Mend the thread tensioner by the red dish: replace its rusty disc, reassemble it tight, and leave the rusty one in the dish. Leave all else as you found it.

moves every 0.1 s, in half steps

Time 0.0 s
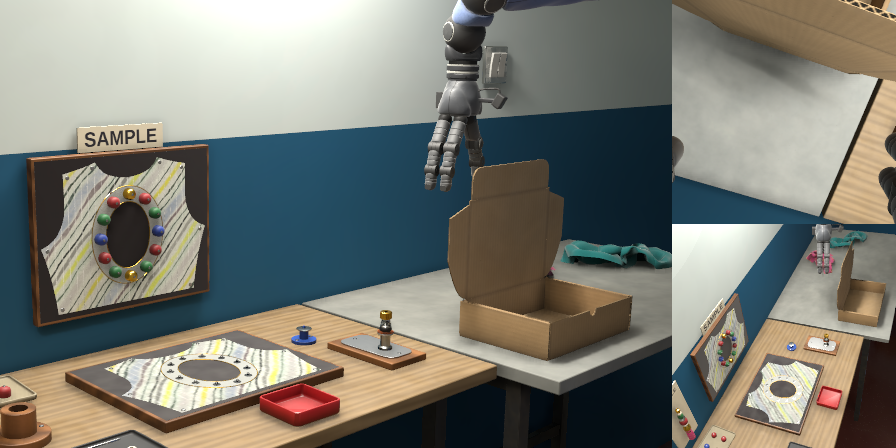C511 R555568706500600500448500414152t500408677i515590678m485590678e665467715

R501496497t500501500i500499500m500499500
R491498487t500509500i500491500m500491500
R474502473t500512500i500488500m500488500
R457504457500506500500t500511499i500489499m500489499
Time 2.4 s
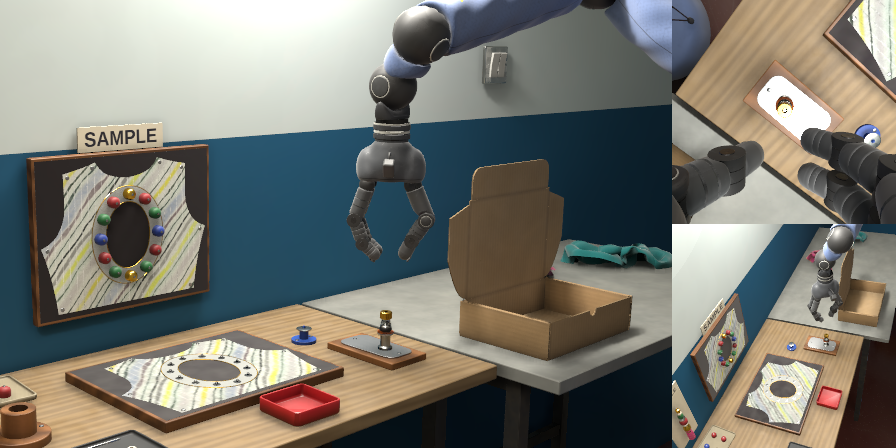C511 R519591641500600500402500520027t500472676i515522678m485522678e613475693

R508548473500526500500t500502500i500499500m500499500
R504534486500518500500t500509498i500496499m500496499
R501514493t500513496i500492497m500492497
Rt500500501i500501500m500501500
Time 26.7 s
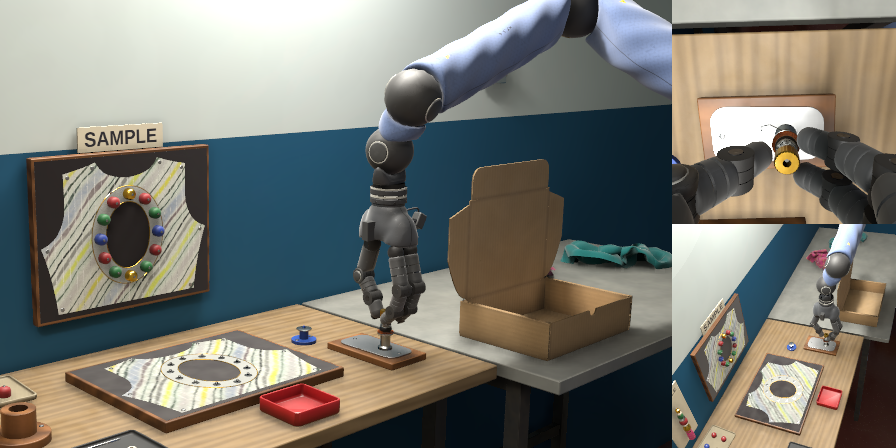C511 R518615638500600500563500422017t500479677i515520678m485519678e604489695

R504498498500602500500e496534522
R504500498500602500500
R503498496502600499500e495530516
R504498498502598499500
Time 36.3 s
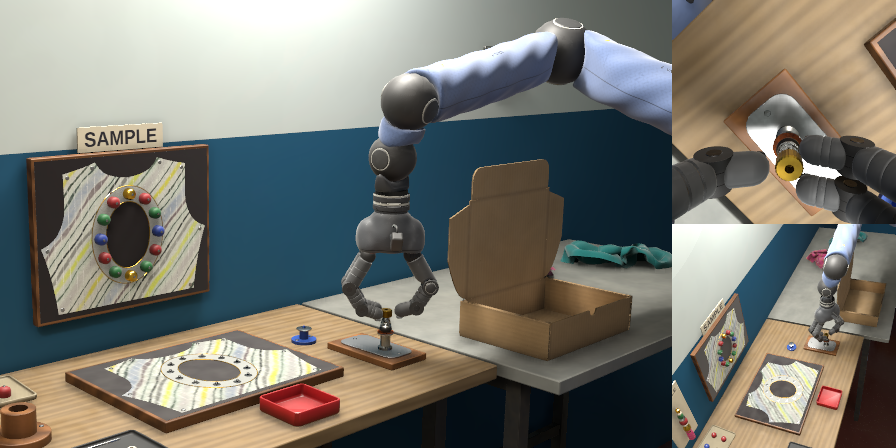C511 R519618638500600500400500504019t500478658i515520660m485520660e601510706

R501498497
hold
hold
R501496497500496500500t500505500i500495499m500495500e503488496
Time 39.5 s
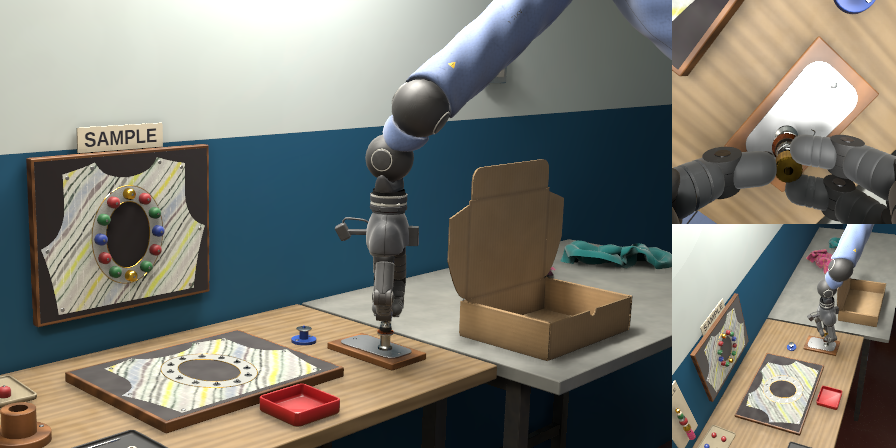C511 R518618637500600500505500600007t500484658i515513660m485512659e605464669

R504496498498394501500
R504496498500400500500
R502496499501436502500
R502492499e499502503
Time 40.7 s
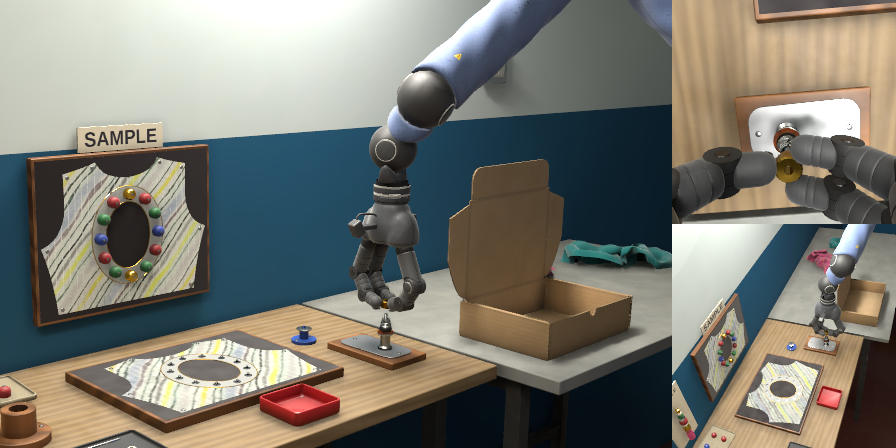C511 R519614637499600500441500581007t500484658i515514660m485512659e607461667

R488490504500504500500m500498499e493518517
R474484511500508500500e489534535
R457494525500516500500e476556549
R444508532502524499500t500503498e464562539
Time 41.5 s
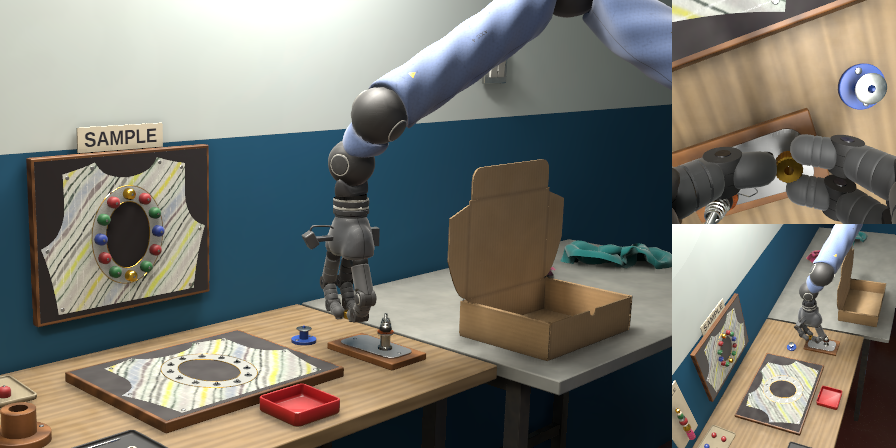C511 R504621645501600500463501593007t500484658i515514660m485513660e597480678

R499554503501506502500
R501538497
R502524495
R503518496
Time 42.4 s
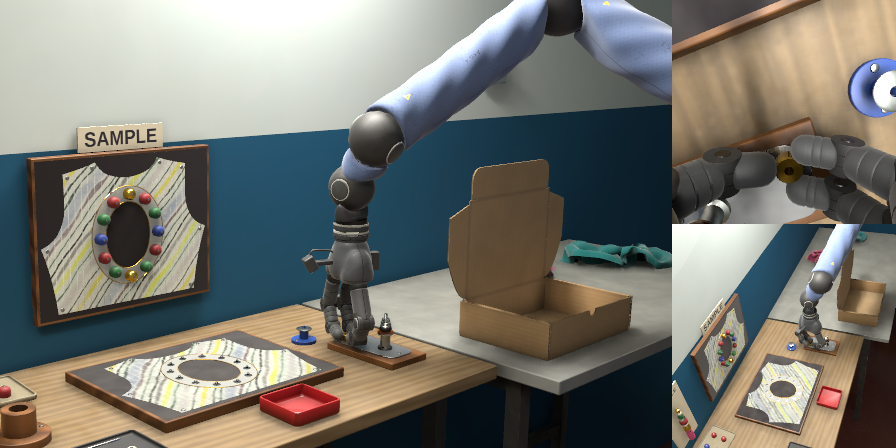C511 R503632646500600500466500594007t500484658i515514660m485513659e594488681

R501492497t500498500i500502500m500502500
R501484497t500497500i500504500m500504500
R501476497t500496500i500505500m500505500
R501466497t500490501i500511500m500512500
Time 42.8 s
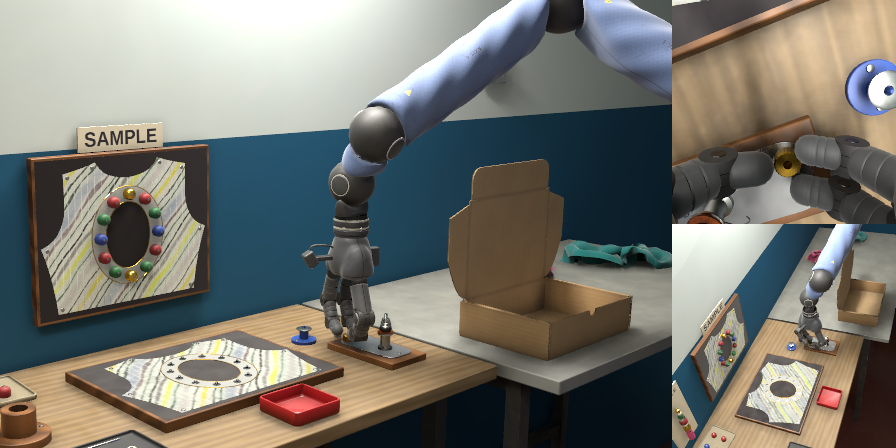C511 R503629646500600500466500594014t500480658i515517660m485516660e595486681

R504454498i500509500
R510434493500490500500t500494500
R522420486500478500500
R546438471500470500500
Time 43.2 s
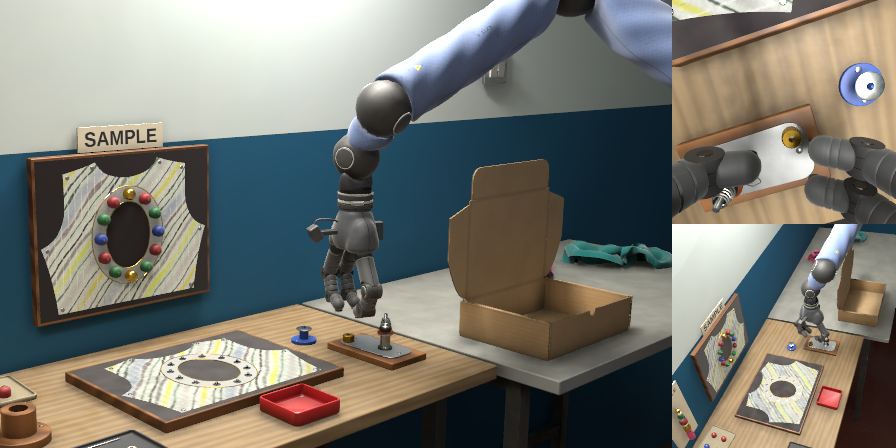C511 R506616645500600500458500591031t500472658i515526660m485526660e600477680

R566470458500466500500
R563514460502474499500
R546544471501484497500
R525552482499492498500
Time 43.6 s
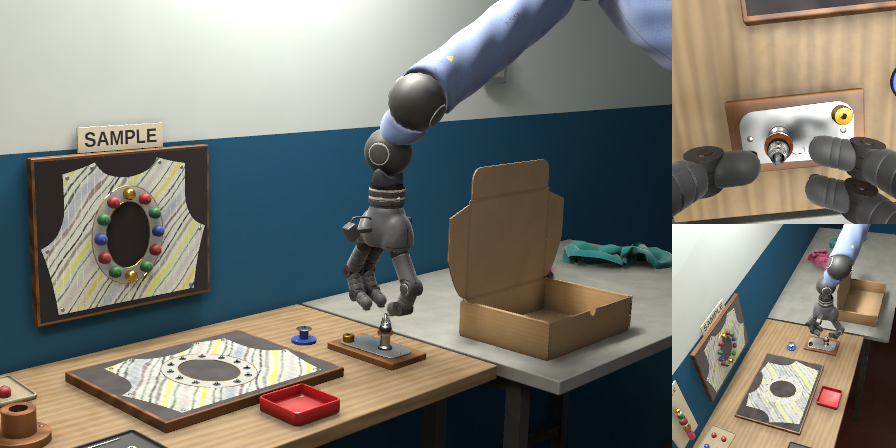C511 R518617638500600501442499581032t500472658i515526660m485527660e604473680

R508540494
R504520498
hold
R501496497
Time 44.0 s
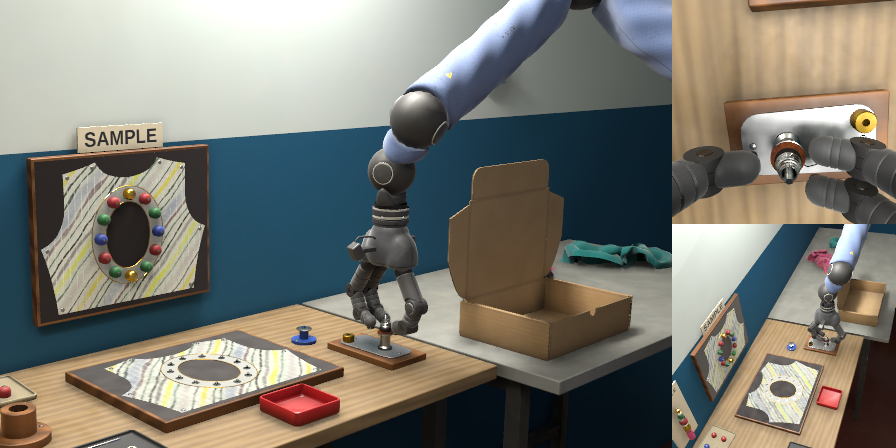C511 R519623637500600500441500581032t500472658i515526660m485527660e603476682

hold
Rt500506500i500496500m500496500
Ri500495500
Rt500506500m500496500
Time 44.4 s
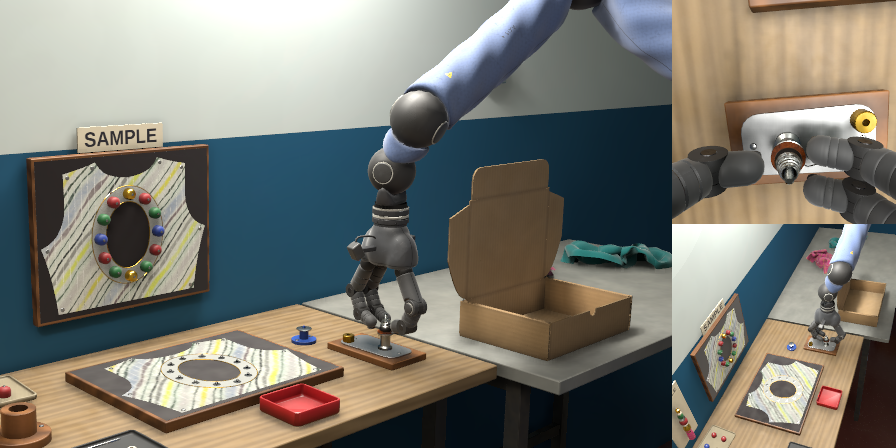C511 R519623637500600500441500581025t500476658i515524660m485524660e603476682

Ri500495500m500496500
Rt500502500i500495500m500496500
Rt500502500i500495500m500496500
Rt500503500i500495500m500496500
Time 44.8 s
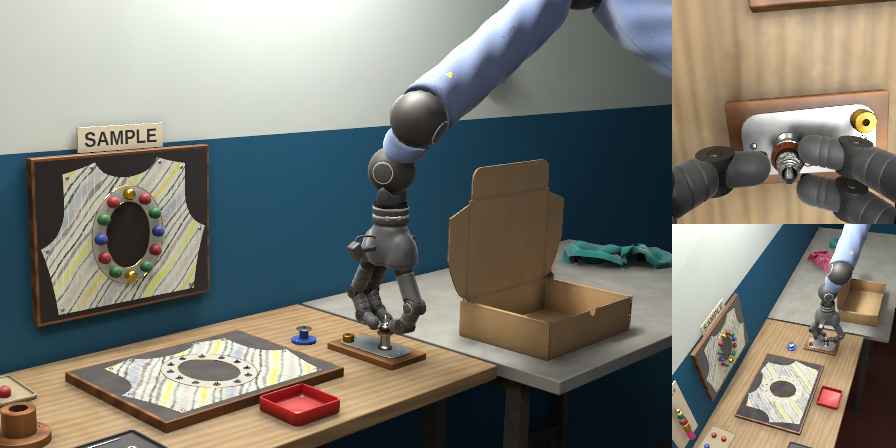C511 R519623637500600500441500581017t500479659i515518660m485520660e603476682

Rt500503500i500495500m500496500
Rt500503500i500495500m500496501
Rt500504500i500500501m500496501
Rt500504500i500501500m500495500
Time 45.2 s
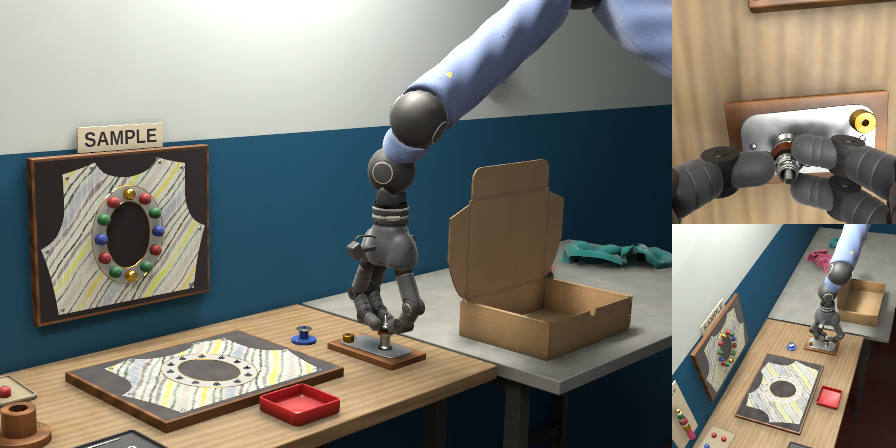C511 R519623637500600500441500581009t500483659i515514660m485515660e603476682

Rt500504500m500495500
Rt500499499i500499499m500499499
Rt500501499i500497499m500498499
Rt500502498i500496499m500498498
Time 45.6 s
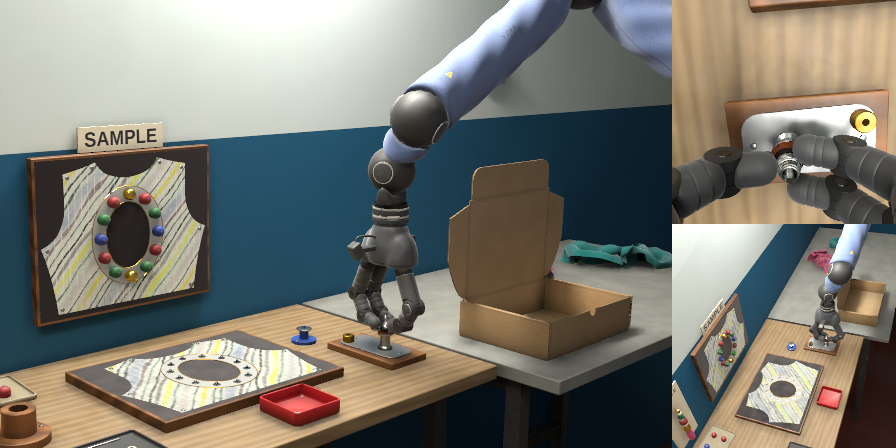C511 R519623637500600500441500581008t500484658i515515660m485514660e603476682

R501492497t500502499i500497499
R501484497e502492495
R501476497
R501468497
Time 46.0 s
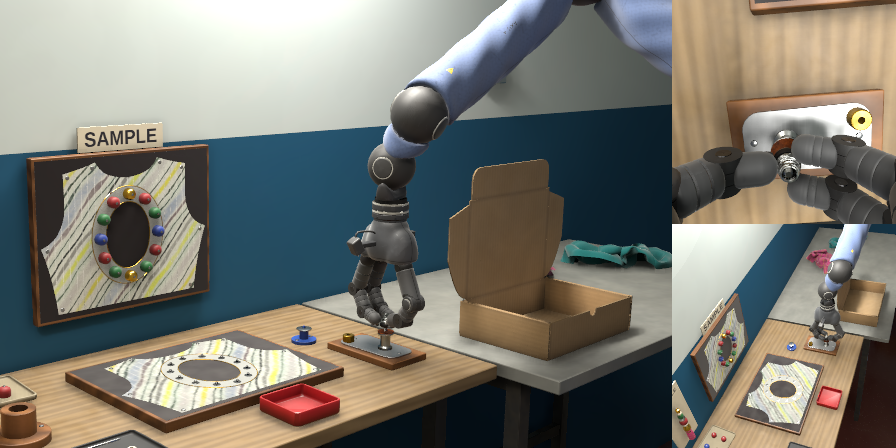C511 R519620637500600500441500581007t500484658i515514660m485514660e604474681

R501462497500504500500
R499456498500508500500
R494460505500518500500
R490468515500528500500
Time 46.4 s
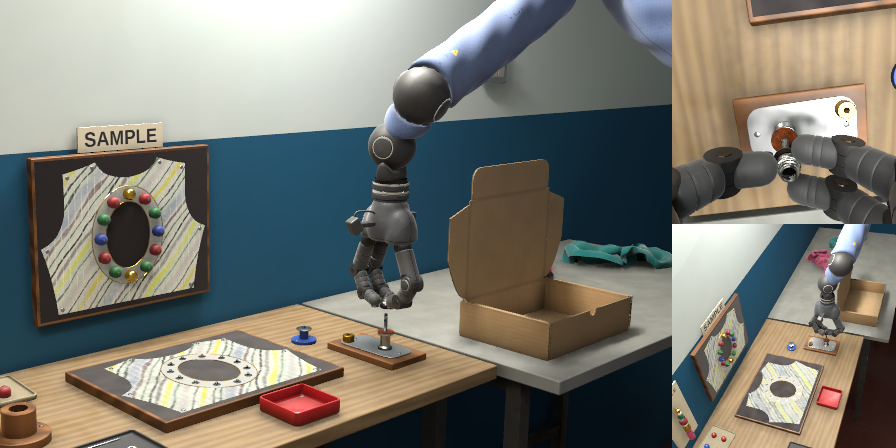C511 R518612638499600500447500585007t500484658i515514660m485514660e607470681

R484484524500532500500
R479496529502534499500
R477506530502534499500
R476508528500534500500
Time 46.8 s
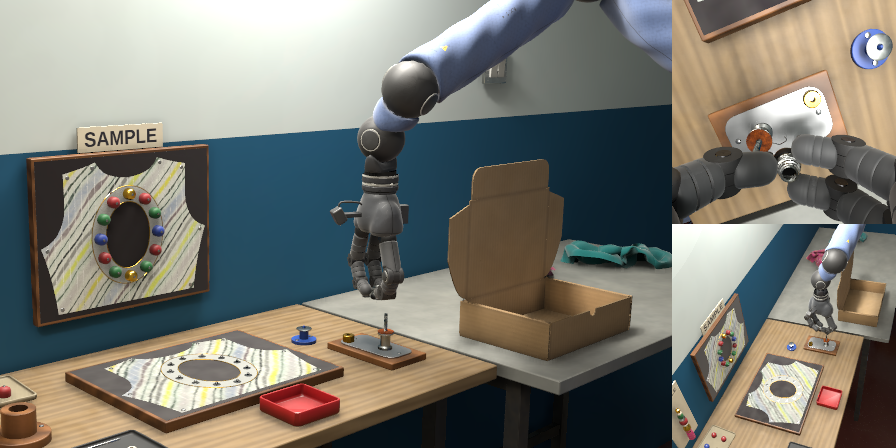C511 R514611644500600500469500595007t500484659i515514660m485514660e606473684

R480514526500534500500
R484522524500532500500e484544524
R488530515503530501500e482558534
R493536508501526502500
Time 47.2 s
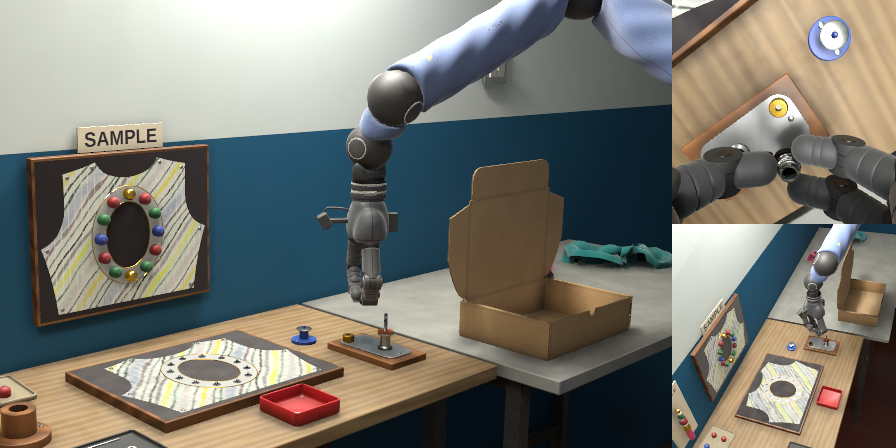C511 R510616649500600500493500600007t500484659i515514660m485514660e604482689

R498546501500516500500
R499552498
R501548497
R501538497
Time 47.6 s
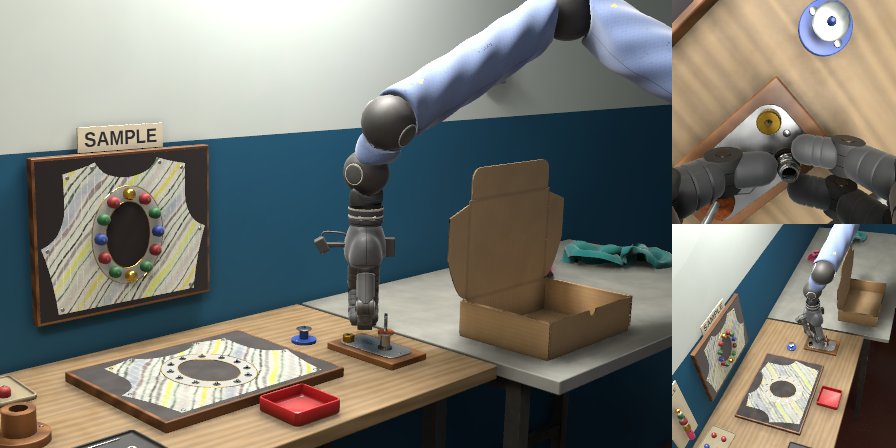C511 R510627650500600500500500600007t500484659i515514660m485514660e600490692

R501526497
R501516497
hold
hold
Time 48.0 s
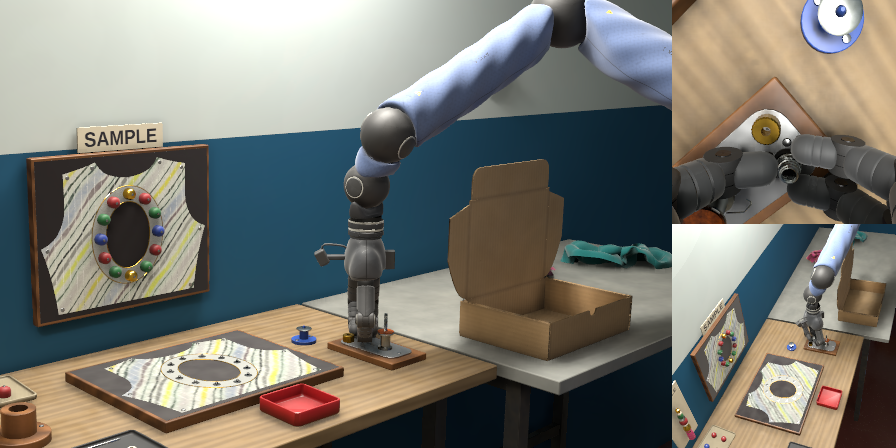C511 R510631650500600500500500600007t500484658i515514660m485513660e599493692

hold
Rt500501500i500499500m500499500
R501496497t500500501i500499500m500500501
Rt500498500i500502500m500502500
R501492497t500497500i500503500m500503500
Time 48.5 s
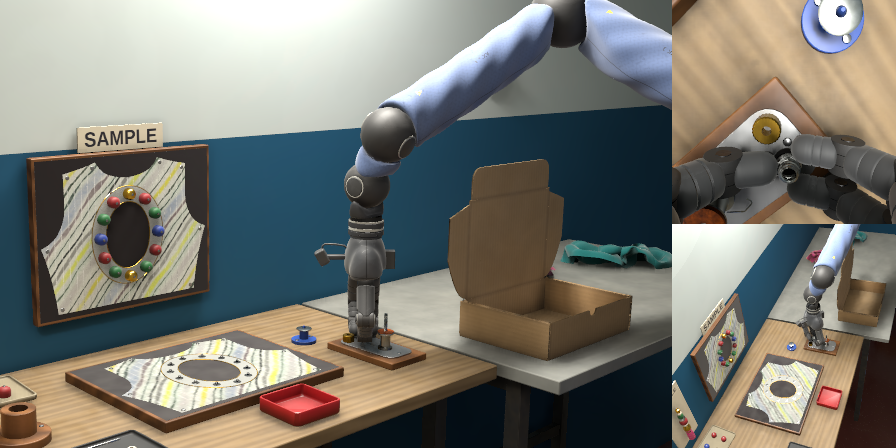C511 R510631650500600500500500600008t500484659i515514661m485514660e599492692

R501484497t500495500i500505500m500505500
R501472497t500492500i500508500m500509500
R501456497t500491501i500510500m500510500
R501442497t500493500m500508500
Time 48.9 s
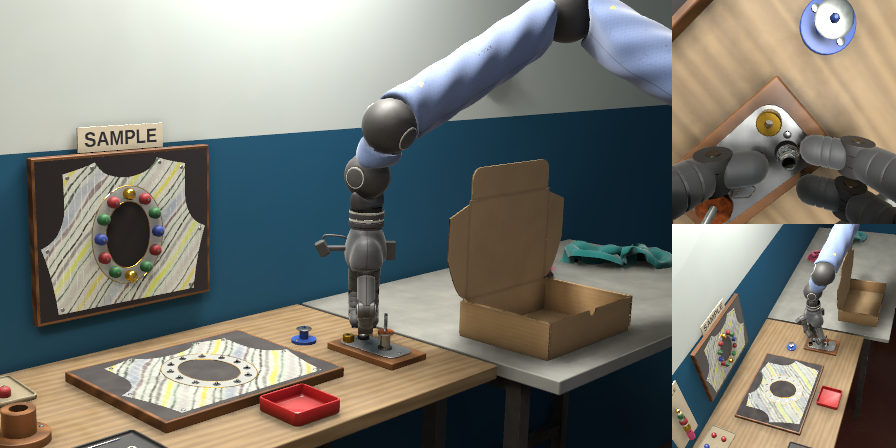C511 R510626650500600500500500600023t500476659i515522661m485522660e601489692

R503444496502494499500
R503454494502486499500
R505464488500476500500
R509470486500470500500
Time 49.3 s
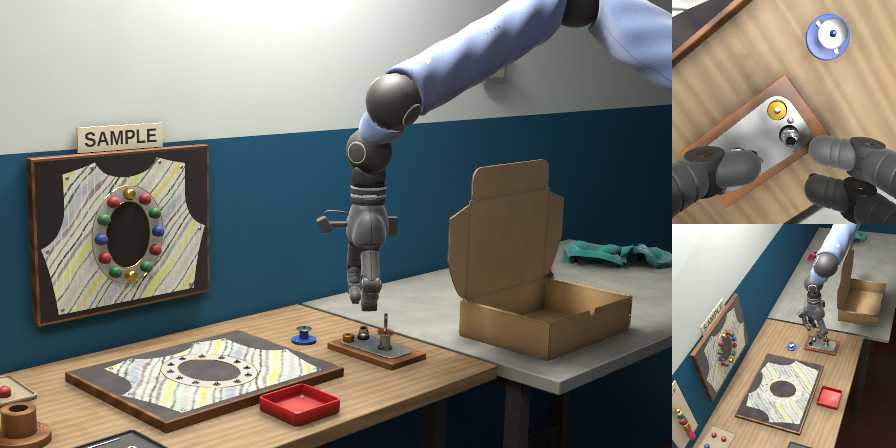C511 R510616649500600500490500599032t500472659i515527661m485526660e604483690

R513476482500468500500
R516482476500468500500
R517488473500468500500
R518494470500468500500e501482484
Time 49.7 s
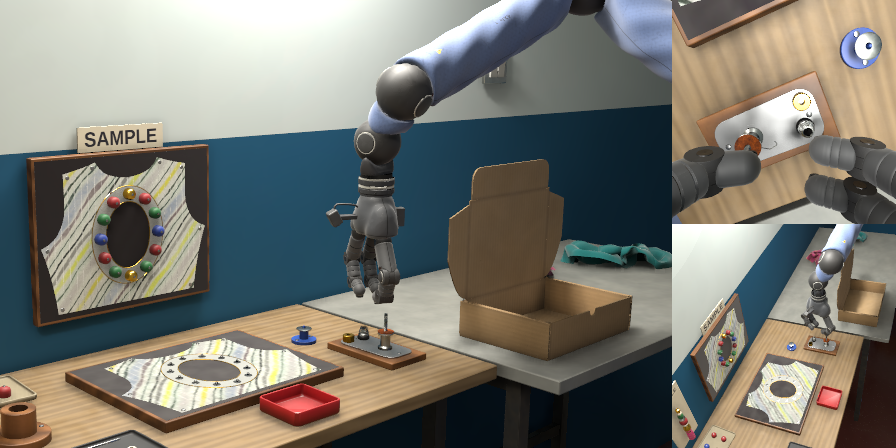C511 R514612644500600500467500594032t500472659i515527661m485526660e606478687

R518500470500468500500
R518504470500468500500
R516512476499472498500
R514520479499478498500
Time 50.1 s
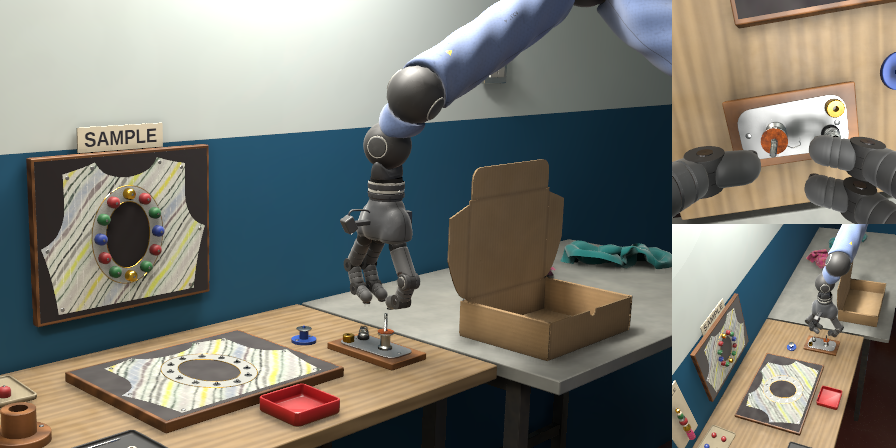C511 R517614639500600500446500584032t500472659i515527661m485526660e606475684

R510536485500488500500
R506548490
R503542496
R501528497500500500500
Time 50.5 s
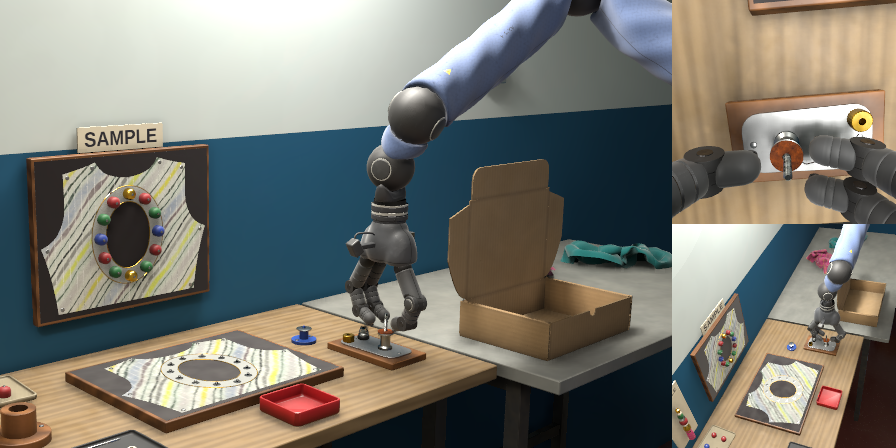C511 R519623637500600500441500581032t500472659i515527661m485526660e602479685

R501510497
hold
hold
R501498497
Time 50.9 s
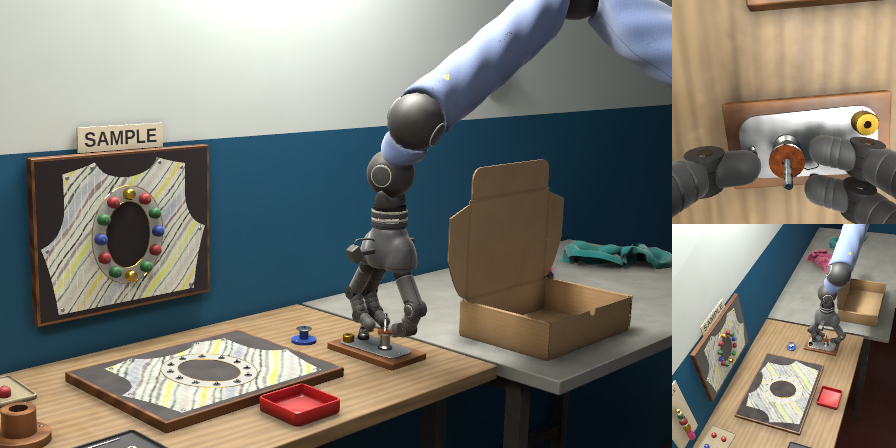C511 R519624637500600500441500581032t500472659i515527661m485526660e602480685

Rt500507500i500495500m500495500
Ri500494500
Rm500495500
Rt500503500i500494500m500495500
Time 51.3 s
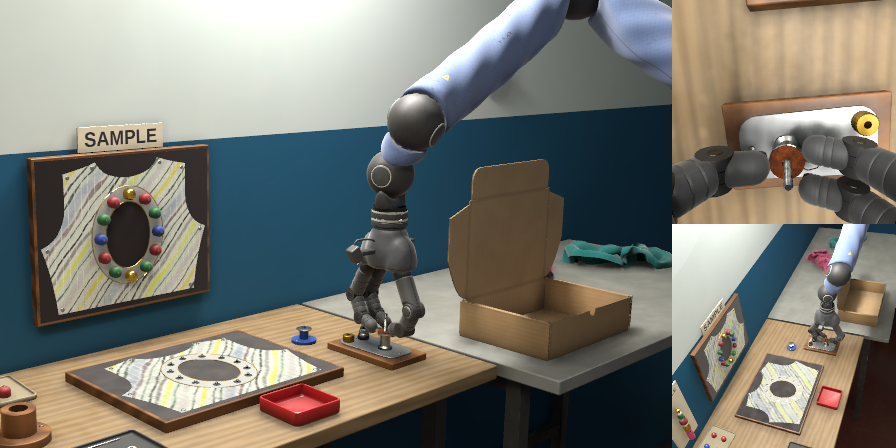C511 R519624637500600500441500581020t500479659i515521661m485521660e602480685

Ri500494500m500495500
Rt500502500i500494500m500495500
Rt500503500i500494500m500495500
Rt500504500i500494500m500495500
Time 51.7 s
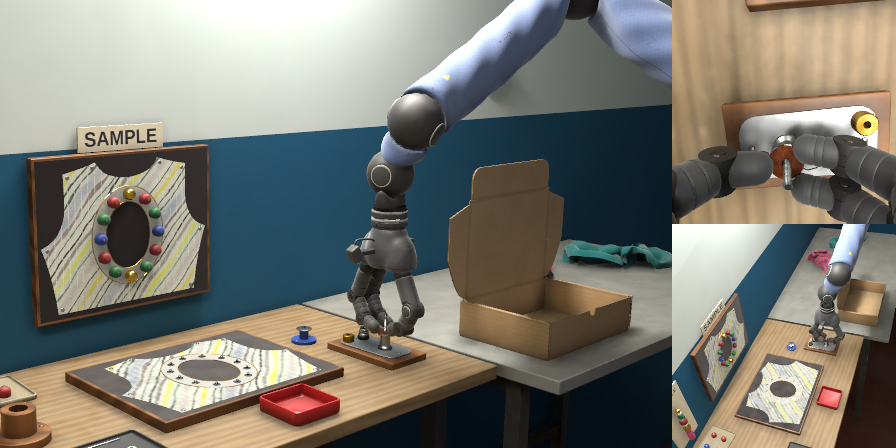C511 R519624637500600500441500581011t500481659i515515661m485516660e602480685

Rt500504500i500494500m500495500
Rt500501499i500499499m500494499
Rt500499499i500500499m500494499
Rm500493499
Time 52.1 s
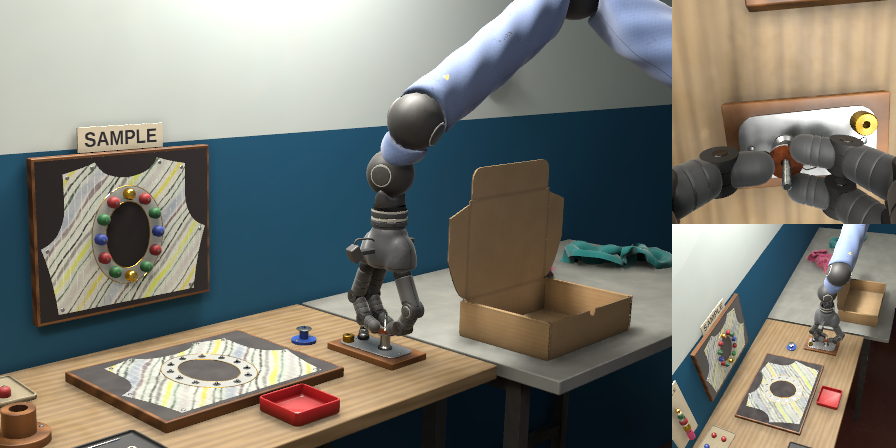C511 R519624637500600500441500581009t500481659i515514661m485513661e602480685

hold
Rt500503499i500498499m500499499
Rt500505498i500496498m500498498
hold
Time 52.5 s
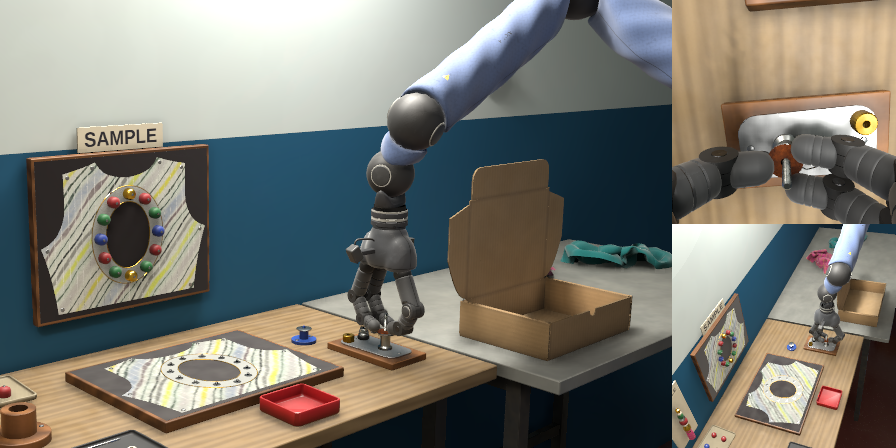C511 R519624637500600500441500581009t500481659i515514661m485512661e602480685

hold
R501492497
R501482497
R501470497
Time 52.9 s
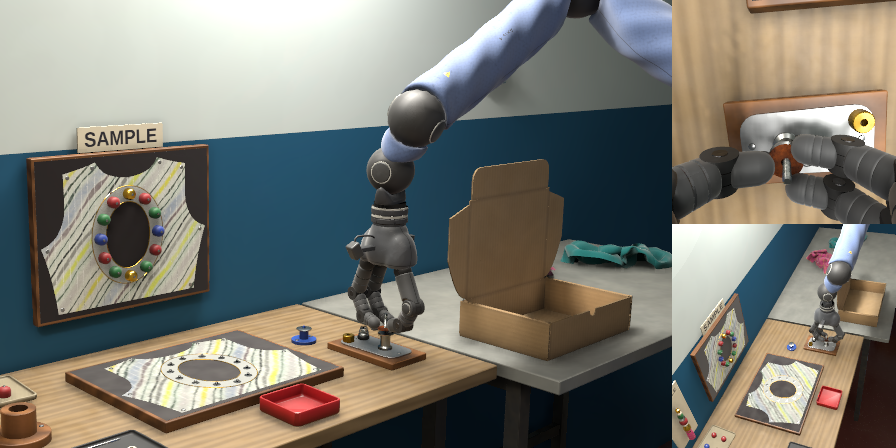C511 R519622637500600500441500581009t500482659i515514661m485512661e602480685

R501462497
R501472497
hold
hold
